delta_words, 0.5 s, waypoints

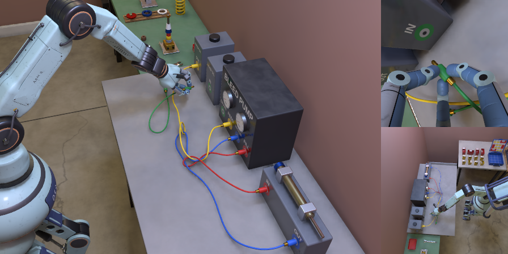R -5 1002 1244, 56 76 33, -65 65 -39, 13, tips 0 -17 146, 14 4 147, -13 4 146. Base. Camera 1931, 1 70 72, 100 -1 0

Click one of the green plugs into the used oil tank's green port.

R right 35 down 16 away 10 tipaway 2 cw 12 tipright 5 close 13t500501500i485497493m515497493 B500500500
